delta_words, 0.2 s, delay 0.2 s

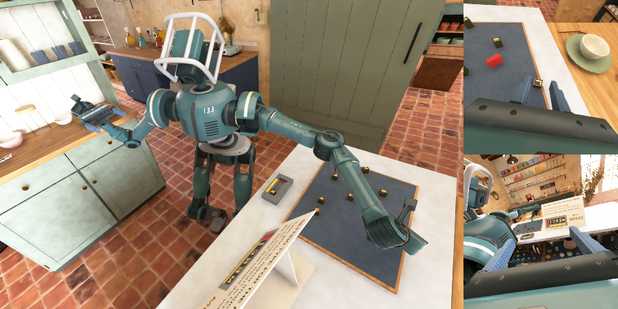R -521 372 716, 85 7 -52, -52 4 -85, 110. L 460 628 333, 69 63 34, 44 1 -90, 37. Base. Camera 1516, -7 64 77, 99 11 0

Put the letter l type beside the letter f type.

R right 0 L right 6 down 9 away 3
